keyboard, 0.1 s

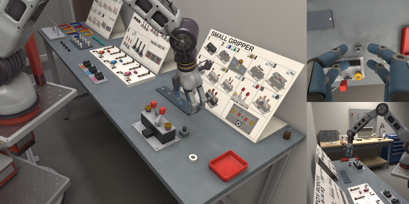R 122 488 698, 15 98 9, 49 1 -87, 36, tips 18 -26 147, 18 26 147, -18 26 147, -18 -26 146. Camera 619, 0 56 83, 100 0 0

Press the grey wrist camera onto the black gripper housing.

> f14 x1
